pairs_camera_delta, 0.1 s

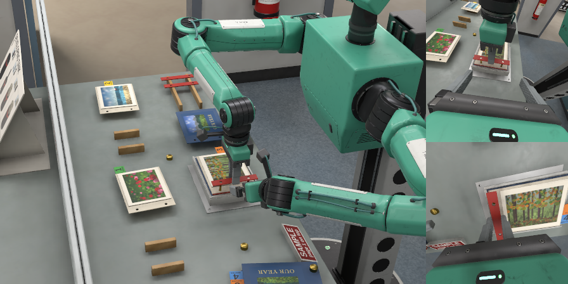R 59 96 1791, -2 83 56, -27 -55 79, 20. L 109 115 1689, -25 -2 97, 96 -13 24, 110. Base. Camera 1170, 3 -82 -57

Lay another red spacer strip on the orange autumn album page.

R: position x=+0 y=+2 z=+0 rotation rx=-0.2 ry=+0.0 rz=+0.0 grip=-20 | L: position x=+0 y=+0 z=+0 | base forward=+0 left=+0 turn_left=+0.0
